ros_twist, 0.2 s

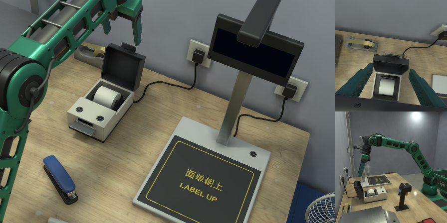R 1014 -21 249, 32 0 -95, 0 -100 0, 90. Camera 106 -470 1007, 66 20 -72, 40 -91 12

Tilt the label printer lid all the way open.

twist: {linear: {x: -0.174, y: 0.000, z: 0.112}, angular: {x: -0.01, y: -0.08, z: 0.02}}
gripper: {position: 0.090}
